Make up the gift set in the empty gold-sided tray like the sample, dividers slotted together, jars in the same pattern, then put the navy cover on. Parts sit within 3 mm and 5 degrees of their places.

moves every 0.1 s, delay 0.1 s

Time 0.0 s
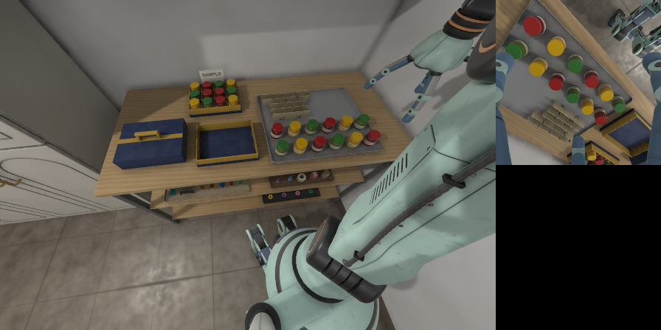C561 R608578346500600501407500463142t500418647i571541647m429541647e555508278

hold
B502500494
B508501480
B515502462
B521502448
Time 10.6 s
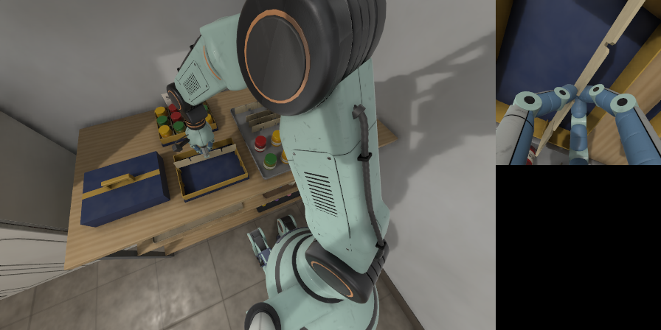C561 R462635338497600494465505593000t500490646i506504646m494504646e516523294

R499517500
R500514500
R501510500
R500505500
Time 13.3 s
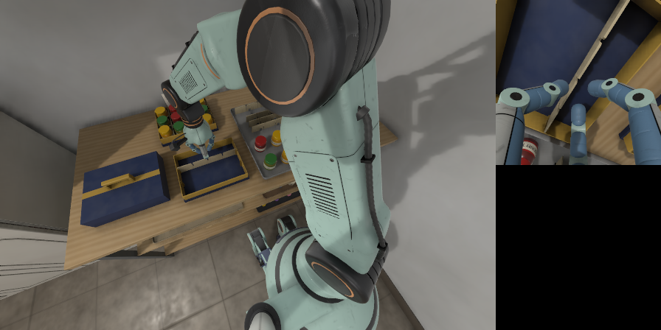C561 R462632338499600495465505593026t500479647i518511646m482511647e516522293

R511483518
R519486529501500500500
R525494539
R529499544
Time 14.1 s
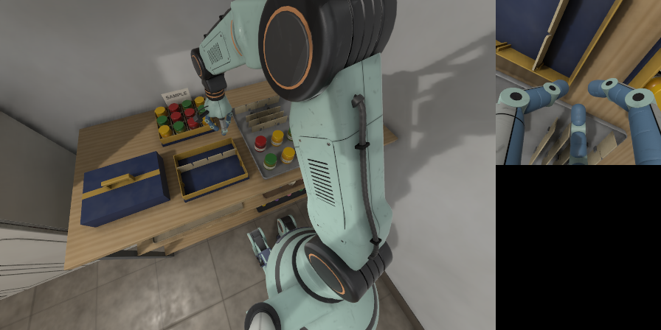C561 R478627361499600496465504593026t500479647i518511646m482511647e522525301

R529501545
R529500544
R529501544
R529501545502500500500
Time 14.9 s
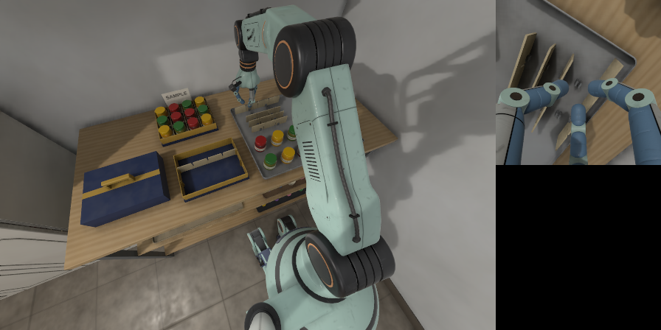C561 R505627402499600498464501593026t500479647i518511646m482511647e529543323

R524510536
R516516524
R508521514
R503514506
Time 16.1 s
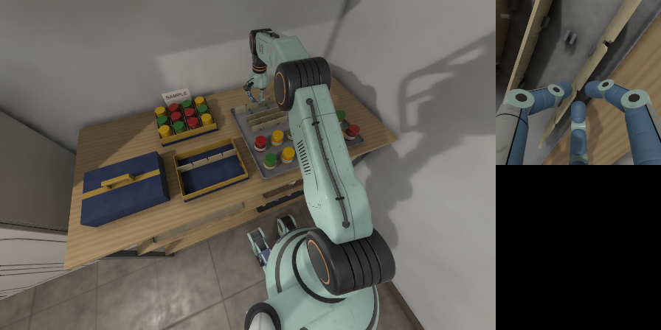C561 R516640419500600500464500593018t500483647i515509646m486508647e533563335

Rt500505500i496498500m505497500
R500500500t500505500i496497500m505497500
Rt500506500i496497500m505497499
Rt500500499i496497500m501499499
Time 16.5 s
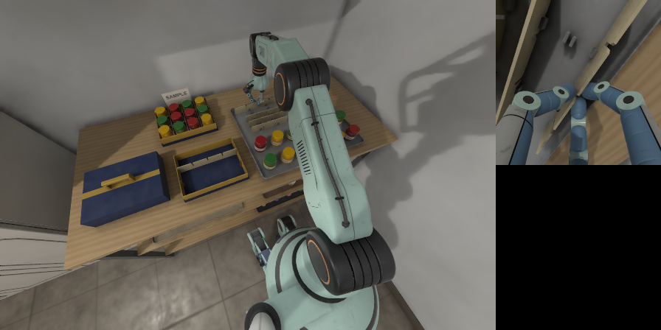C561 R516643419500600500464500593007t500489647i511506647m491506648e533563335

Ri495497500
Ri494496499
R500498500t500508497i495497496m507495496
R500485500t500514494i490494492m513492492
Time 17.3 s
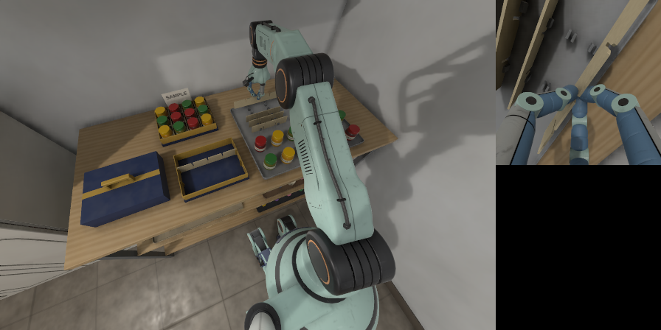C561 R516632418500600500464500593000t500492647i506505646m495505646e533559333

R481481461499499500500m515489489
R477493454
R476498451499500500500
R477499452
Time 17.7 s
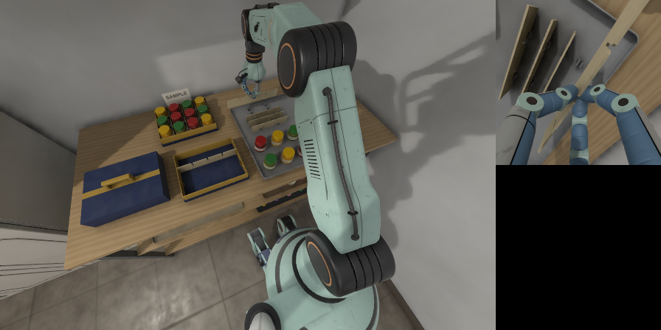C561 R508622403500600500464500593000t500491647i506505646m495505646e530541322

R476499451
R476500452498500500500
R475500451
R476499452
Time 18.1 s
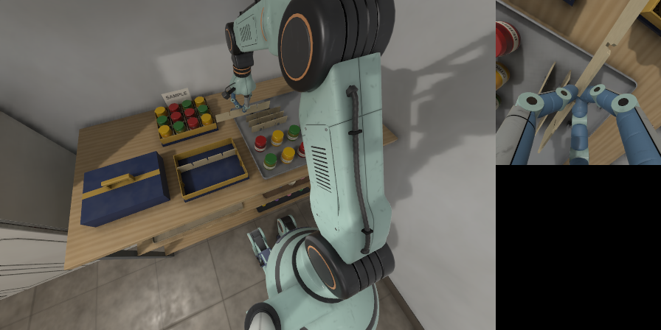C561 R498622383500600499464501593000t500491647i506505646m495505646e528528308

R476499452499500500500
R477500453
R477500453498500499500
R476499452
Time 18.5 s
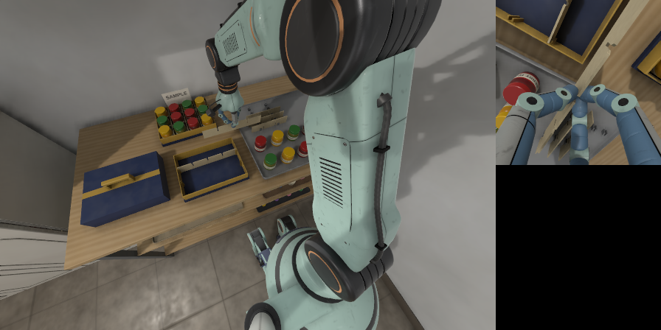C561 R488622364500600498464502593000t500491647i506505646m495505646e527520297

R476499452
R476500451
R476501452
R478504456498500500500
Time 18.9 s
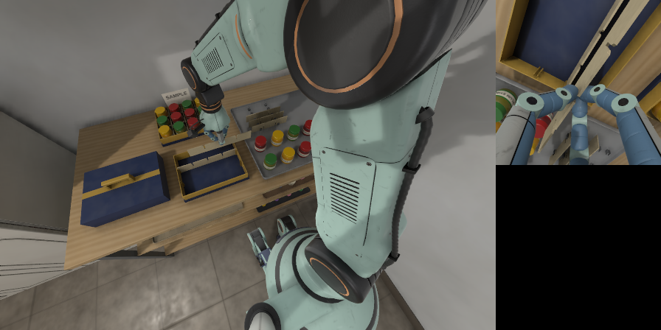C561 R477622341501600497464503593000t500491647i506505646m495505646e526516287

R481508462
R487515473
R493520485
R497514495
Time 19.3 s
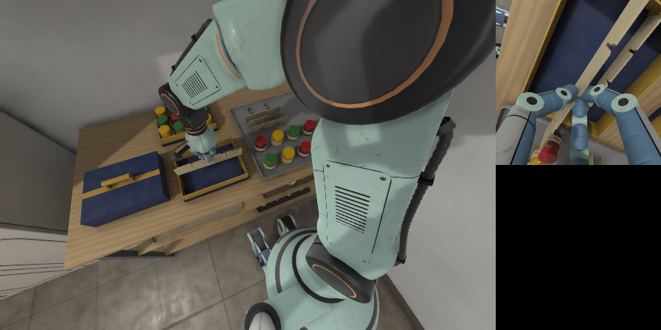C561 R468626325502600496464504593000t500491647i506505646m495505646e524515283

hold
hold
hold
R500504500
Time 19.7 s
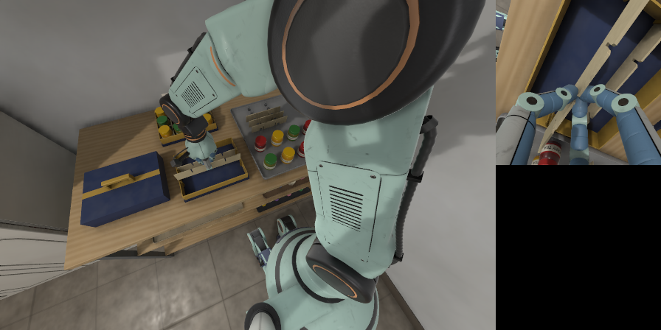C561 R467630323501600496464505593000t500491647i506505646m495505646e522515284

R500508500500501500500
R501508500
R501506500
R501506500
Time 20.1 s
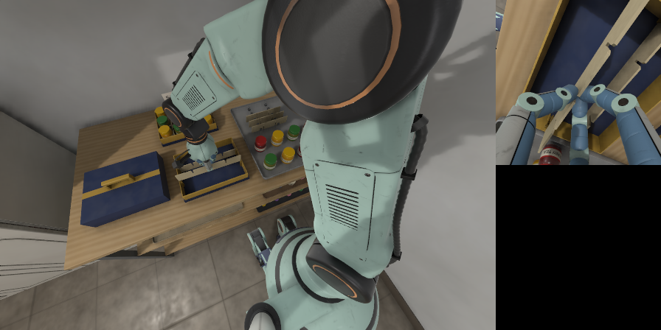C561 R468632323501600496465505594000t500491647i506505646m495505646e521516285

R501507500
R500510500501500499500
R499513500501500498500
R499516499
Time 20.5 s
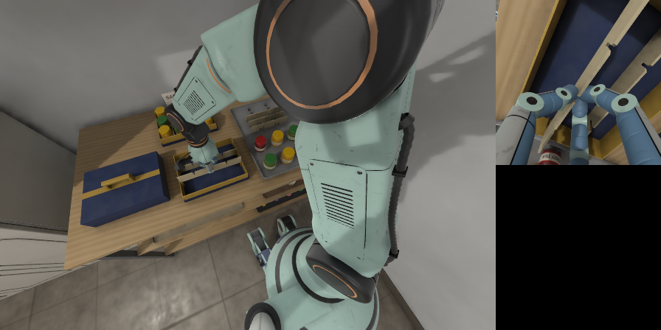C561 R468636323502600496465504594000t500491647i506505646m495505646e520517286

R499517499501500499500t501514492i486490490m515488489
R500514499
R500510500
R500505500
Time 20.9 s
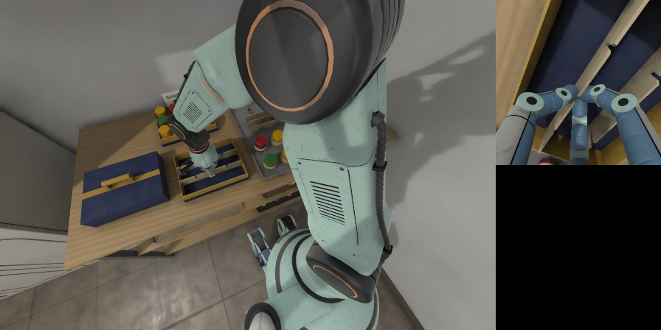C561 R468642323504600497465504594000t500492647i506505646m495505646e516520288

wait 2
Rt500507497i493495496m508494495
Rt500501500i499500500m501500500
Rt500498500i502501500m498501500
Rt500496500i504502500m496502500
Rt500490499i509504499m491504499
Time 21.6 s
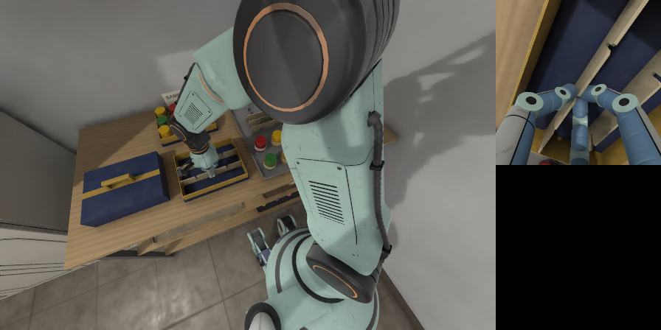C561 R467643323504600497465504594004t500490647i508506647m493506647e516520289

Rt500488499i510504500m488505500
Rt500492499m491503500
Rt500497500
hold
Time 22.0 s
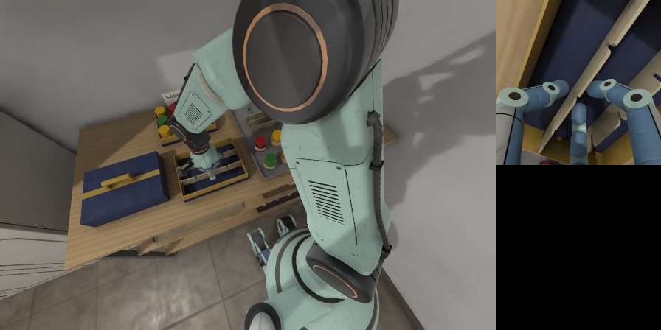C561 R468643323504600497465504594025t500479646i517510647m483510646e516520289

hold
R500492500t500501500
R500478500
R505467505
R512462513
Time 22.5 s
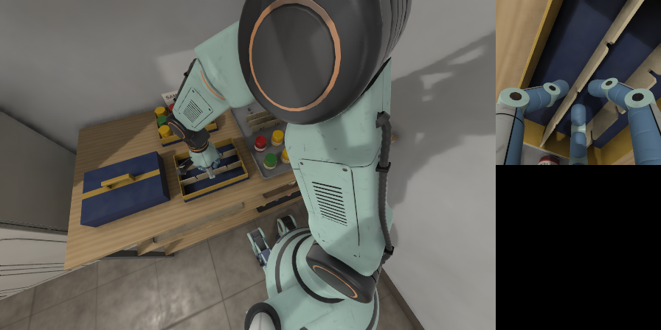C561 R468639323504600497465504594025t500479646i518511647m482510646e518519287

R521470523
R530484532500500501500
R536496538
R538500539501500500500
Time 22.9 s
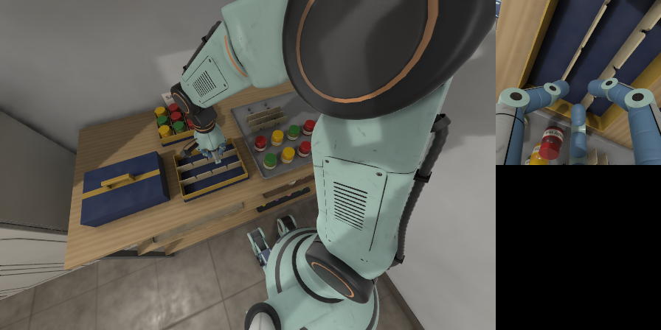C561 R476627332503600497465503594025t500480646i518511647m482510646e526515285

R536501538501500500500
R536501538
R537500540501499500500
R537500539
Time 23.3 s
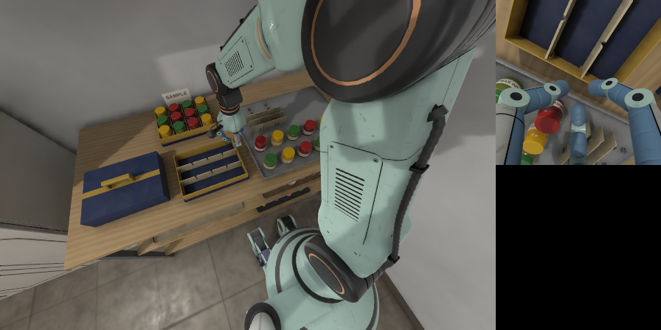C561 R490627347501600498465503594025t500480646i518511647m482510646e530516290

R537501539501500500500
R536501538
R537501539501500501500
R536500539
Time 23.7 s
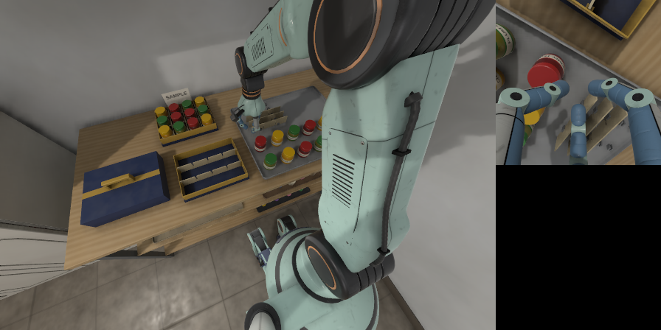C561 R509627365501600498464502593025t500480646i518511647m482510646e534519297

R535502537501500500500
R533506535502500500500
R527512528
R517518518
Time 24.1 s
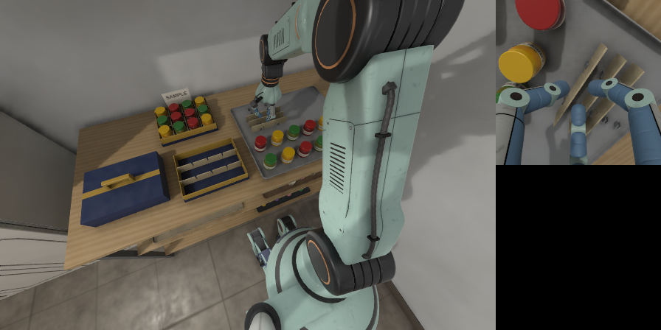C561 R522627380499600499464501593025t500480646i518511647m482510646e538524307

R508518508
R502509502
R500502500
hold
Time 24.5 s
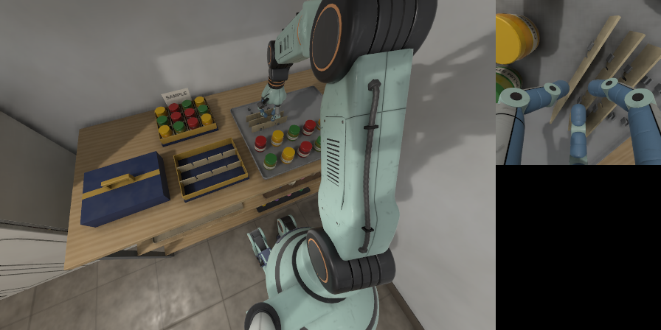C561 R529634386500600500464500593025t500480646i518511647m482510646e539528312

hold
R499512500t500504500i495497500m504498500
R499522500
R500521500t500504500m504498500
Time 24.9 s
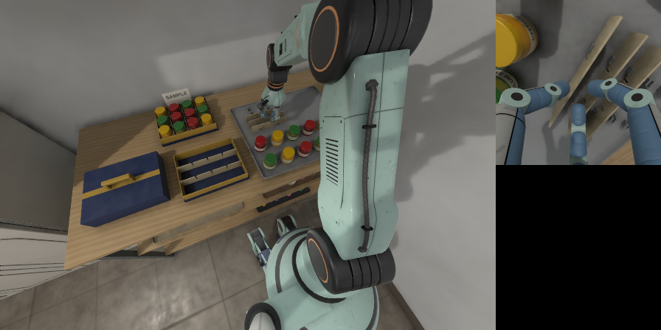C561 R529638386500600500464500593022t500482646i516510647m483510647e539529313

R500513500t500504500i495497500m504497500
R500507499t500504500i495497500m504497500
R500502500t500504500i495497500m504497500
Rt500504500i495497499m505497500
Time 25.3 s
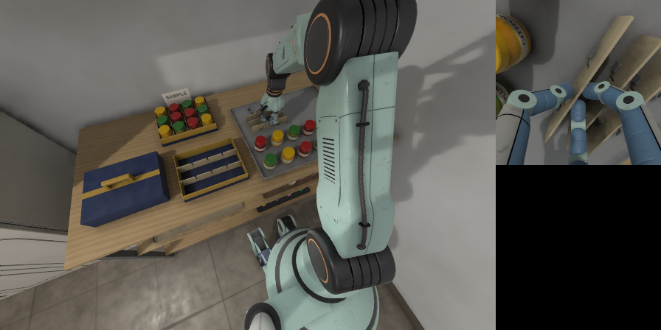C561 R529643386500600500464500593010t500487646i511506647m488507647e538531315

Rt500504500i495497499m505498500
Rt500499500i495497500m505497500
Rt500499500i500499500m505497500
Rt500504498i497497497m504497497
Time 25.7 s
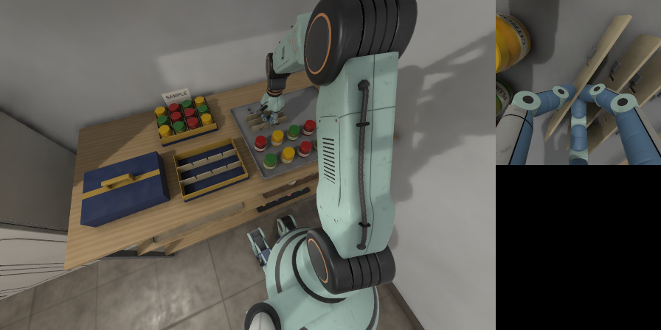C561 R529642386500600500464500593004t500487647i507505648m492505648e538531315

R500498500t500510496i491494493m509494493
R500485500t500514493i484491489m514492489
R499470500500499500500t500514493i484491489m515491489
R496459497499496500500
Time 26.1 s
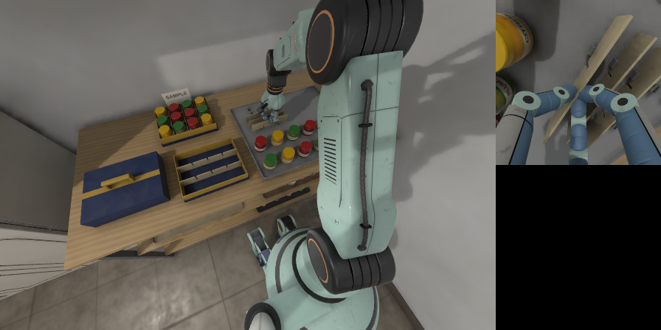C561 R529638386500600500464499593000t500490646i506504646m494504646e539530314

R491457492499493500500
R481468484500487500500
R472482477500482499500
R467493474499481499500
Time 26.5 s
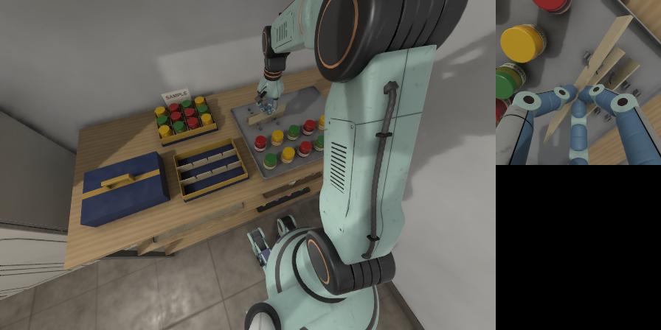C561 R523623381500600500450500587000t500490646i506504646m494504646e538523306

R466498473499481500500
R465500472499480500500
R465500472500480500500
R465500472500481500500
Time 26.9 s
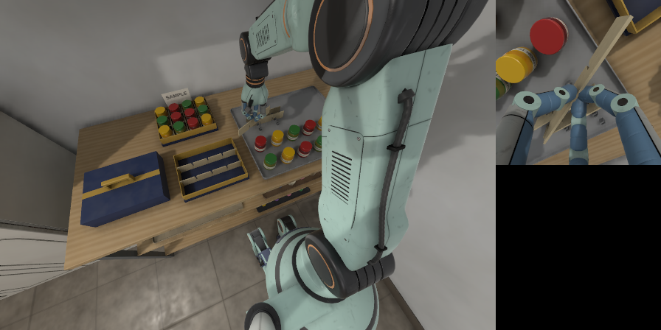C561 R508622370501600500427501569000t500490646i506504646m494504646e534519299

R466500472499481500500
R465500472499481500500
R466500473499481500500
R466500472499480500500
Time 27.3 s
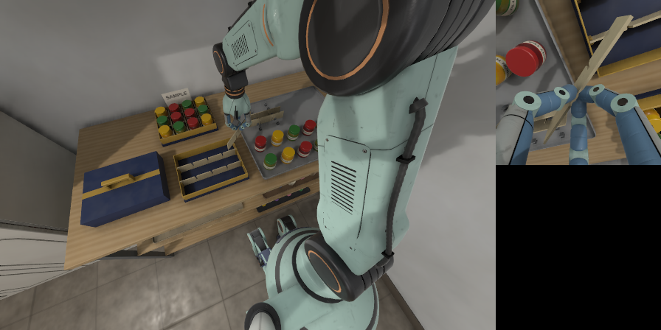C561 R493622358502600500411501545000t500490646i506504646m494504646e530517293

R466499472500481500500
R465499472500481500500
R465500472499480500500
R465501472499481500500
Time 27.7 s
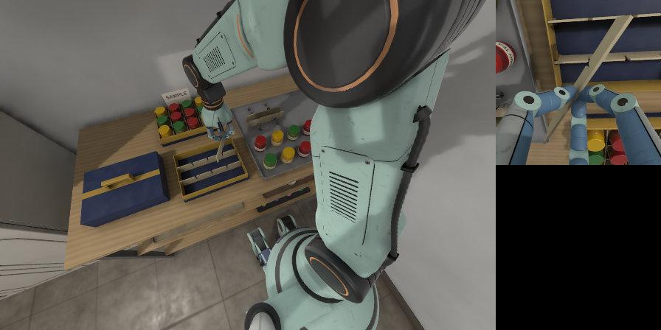C561 R477622346503600501402502517000t500490646i506504646m494504646e526516289

R466500473500481500500
R466499473500481500500
R465500472499481500500
R466504472499481499500
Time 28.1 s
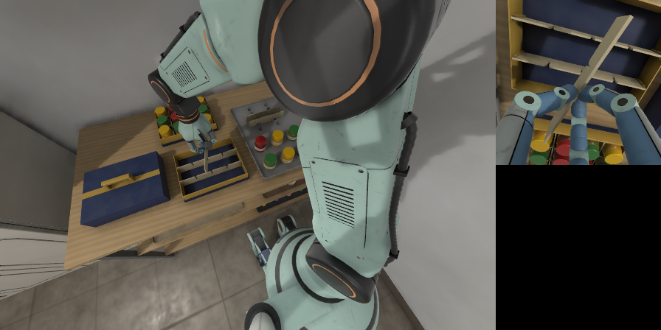C561 R462621334503600501401503489000t500490646i506504646m494504646e521517287

R469508475499482500500
R477515481499486500500
R487521489500492500500
R494515495
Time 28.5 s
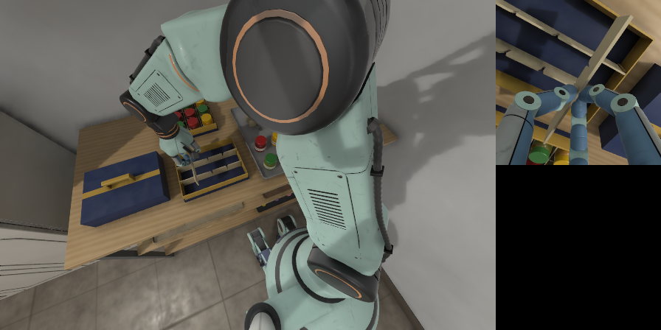C561 R451626325504600501406504466000t500490646i506504646m494504646e513520286

R499505499500499501500
hold
hold
R500504500497500499500
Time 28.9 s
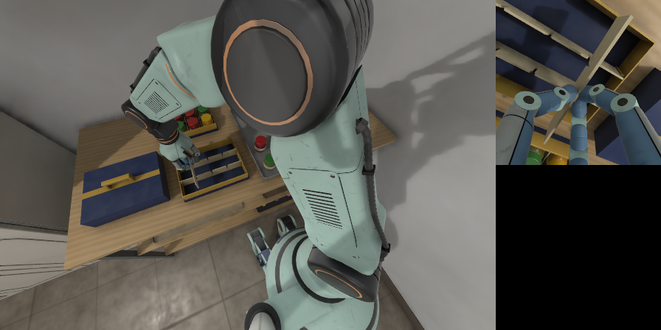C561 R450629324503600502407504464000t500490646i506504646m494504646e511521286

R500508500495500499500
R500509501
R499507501
R499506500
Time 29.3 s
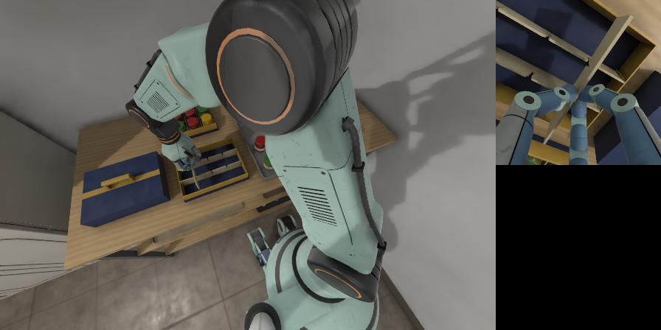C561 R450632324504600497407503464000t500490646i506504646m494504646e510523288

R500507501
R500510500501500500500
R500514499503500501500
R500516498
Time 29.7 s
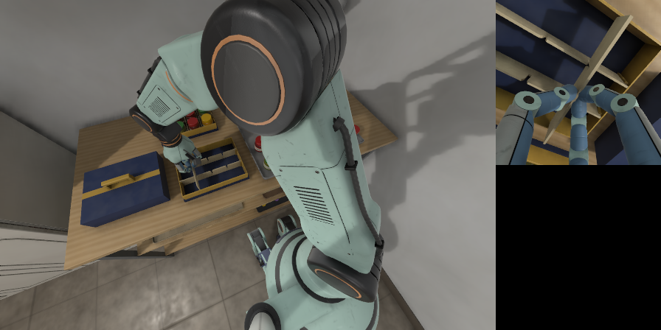C561 R450636324504600498407503464000t500490646i506504646m494504646e509524289

R501516499502500501500
R501514500
R500510500
R500505500
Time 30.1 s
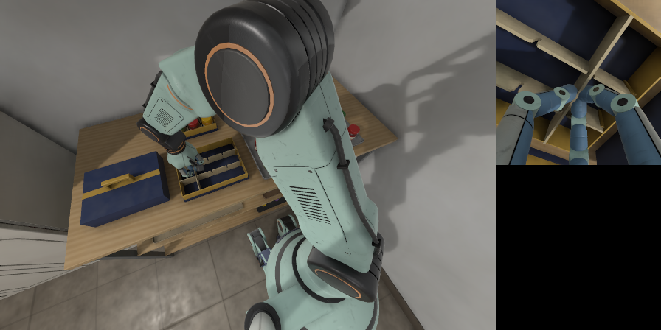C561 R450642324503600501407503464000t500490646i506504646m494504646e507525289

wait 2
Rt500510495i488493493m511493493
Rt500503499i496497498m504498498
Rt500499500i501500500m499500500
Rt500497500i503501500m497501500
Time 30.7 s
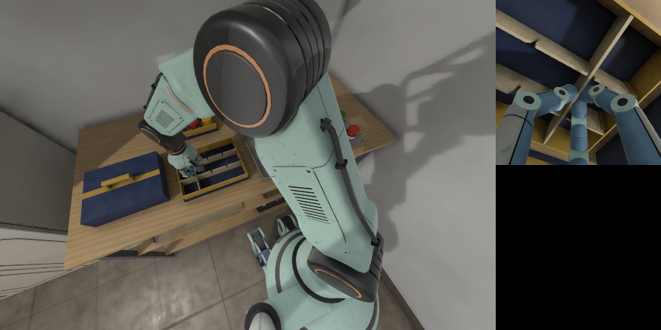C561 R450643324503600501407503464001t500490646i506504646m494504646e506526290

Rt500495500i504502500m496502500
Rt500489499i510505500m490505500
Rt500491500i510505501
Rt500495500i510505501
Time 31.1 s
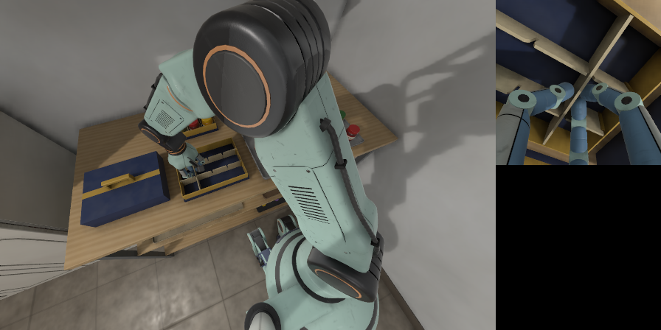C561 R450643324503600501407503464008t500486647i509506646m491506646e506526290

Ri509504501m494503501
Rt500501500i509504501m494503501
R500498499i509504502m493503502
R500486499i509504503
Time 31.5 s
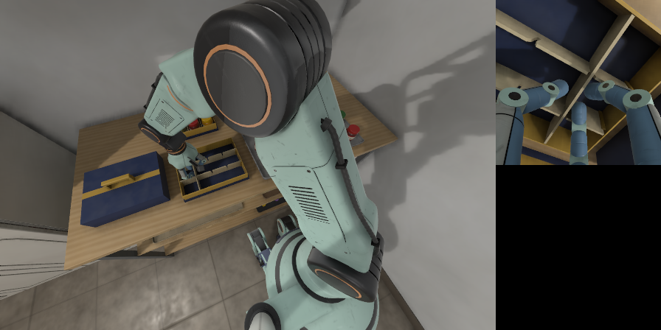C561 R450643324503600501407503464020t500479646i514509644m486509645e506526290

R501472501500501499500i509503503m494502502
R507465508500505500500i501500501m500500501
R515466515500511500500i497498500m502499500
R524478523500516500500i495498499
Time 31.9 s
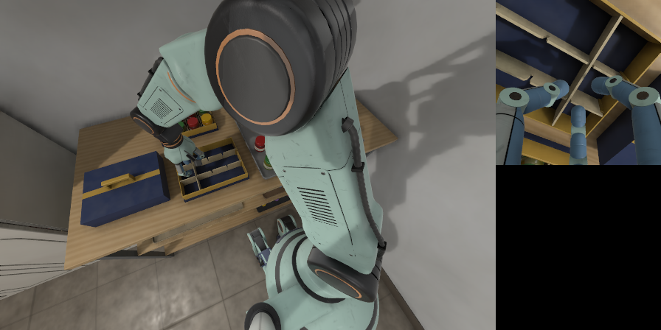C561 R451633325503600501406503467031t500479646i523512647m479512647e511522288

R529491528500518500500
R531498530500519500500
R533500531500520500500
R532501530501519500500
